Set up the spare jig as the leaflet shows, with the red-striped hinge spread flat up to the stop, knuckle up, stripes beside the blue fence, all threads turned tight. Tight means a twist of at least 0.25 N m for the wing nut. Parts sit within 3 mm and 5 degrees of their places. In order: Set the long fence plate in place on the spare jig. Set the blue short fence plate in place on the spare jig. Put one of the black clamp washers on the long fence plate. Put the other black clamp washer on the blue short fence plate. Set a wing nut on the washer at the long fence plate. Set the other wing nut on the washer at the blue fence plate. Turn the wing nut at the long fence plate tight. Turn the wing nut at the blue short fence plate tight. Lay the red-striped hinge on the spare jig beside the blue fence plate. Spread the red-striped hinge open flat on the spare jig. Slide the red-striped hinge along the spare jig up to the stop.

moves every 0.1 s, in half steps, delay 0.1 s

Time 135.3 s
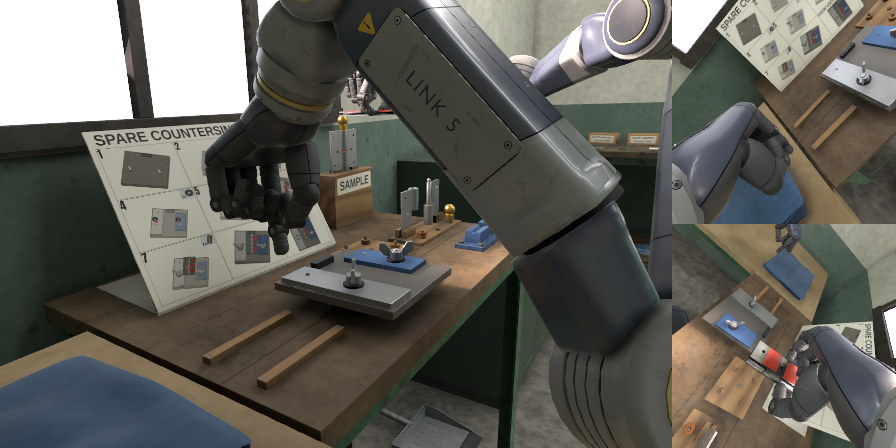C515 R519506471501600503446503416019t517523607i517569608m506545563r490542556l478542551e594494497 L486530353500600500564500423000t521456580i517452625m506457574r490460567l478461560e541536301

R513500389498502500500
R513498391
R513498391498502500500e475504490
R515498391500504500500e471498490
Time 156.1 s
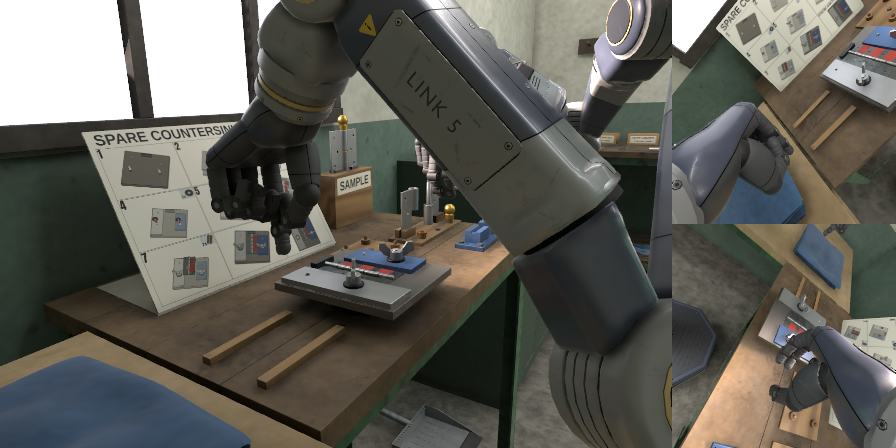C515 R549535448509599510436514424030t515524625i524569625m506570626r490541565l478539560e620517489 L486530354500600500564500423000t521456580i517453624m506457574r490460567l478461560e541536302

hold
hold
hold
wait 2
R500500498
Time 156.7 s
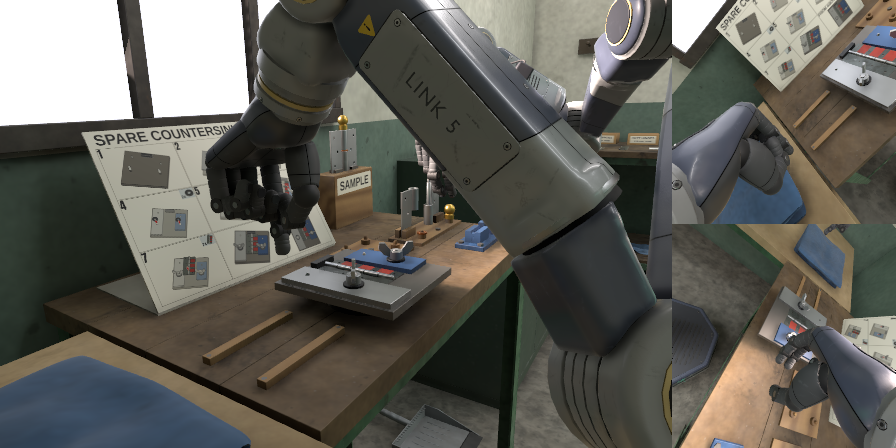C515 R549535448510599511436514424030t515524625i524569625m506570626r490541565l478539560e621517489 L486530354500600500564500423000t521456580i517453624m506457574r490460567l478461560e541536302

hold
hold
hold
hold
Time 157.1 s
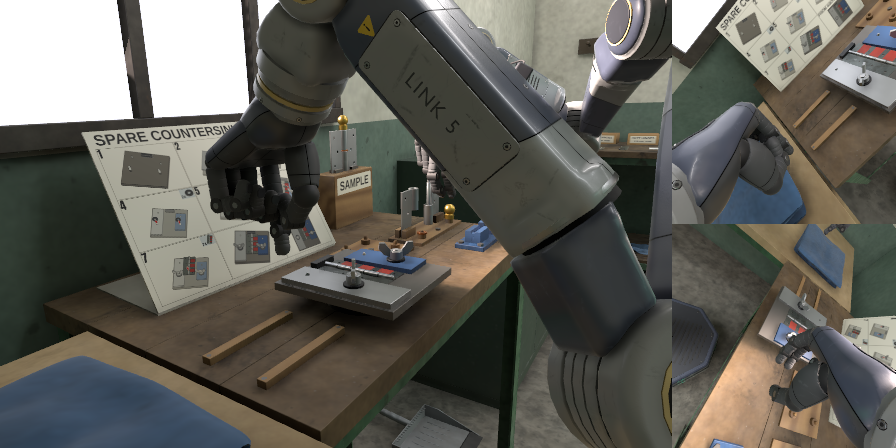C515 R549535448510599511436514424030t515524625i524569625m506570626r490541565l478539560e621517489 L486530354500600500564500423000t521456580i517453624m506457574r490460567l478461560e541536302

hold
R502498498
hold
hold
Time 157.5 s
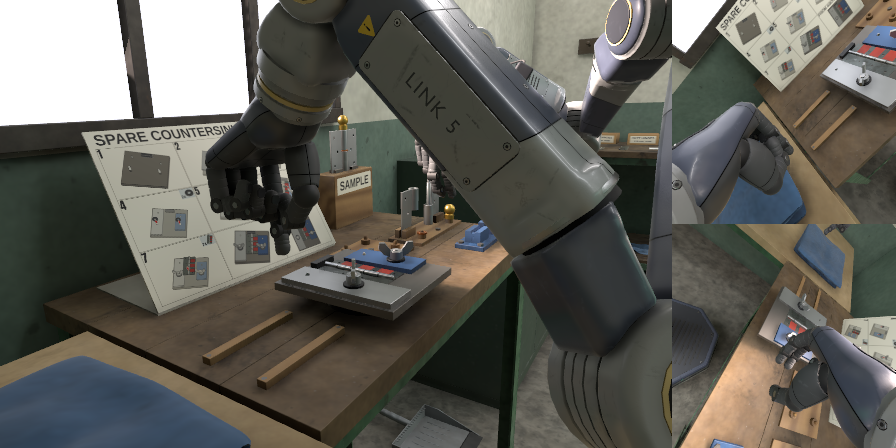C515 R549535448510599511436514424030t515524625i524569625m506570626r490541565l478539560e621517489 L486530354500600500564500423000t521456580i517453624m506457574r490460567l478461560e541536302

done
